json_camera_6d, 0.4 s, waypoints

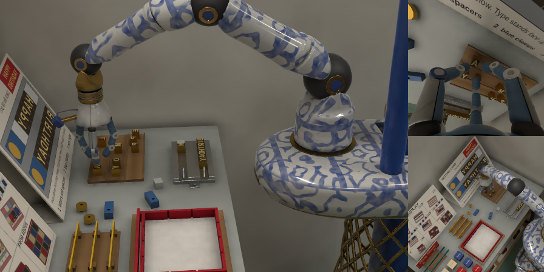R -267 45 1646, 3 89 46, -4 -46 89, 27, tips 0 -22 147, 18 10 147, -18 11 147. Base. Camera 851, -2 -89 -46
{"arm": {"position": [-0.267, 0.045, 1.646], "rotation": [-0.999, 0.042, -0.023, -0.040, -0.457, 0.889], "gripper": 0.027, "thumb": [0.000, -0.022, 0.147], "index": [0.018, 0.010, 0.147], "middle": [-0.018, 0.011, 0.147]}, "base": [0.000, 0.000, 0.000]}

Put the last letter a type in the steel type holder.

{"arm": {"position": [-0.272, 0.052, 1.647], "rotation": [-0.999, 0.036, -0.028, -0.041, -0.455, 0.889], "gripper": 0.026, "thumb": [0.000, -0.022, 0.147], "index": [0.018, 0.010, 0.147], "middle": [-0.018, 0.011, 0.147]}, "base": [0.000, 0.000, 0.000]}
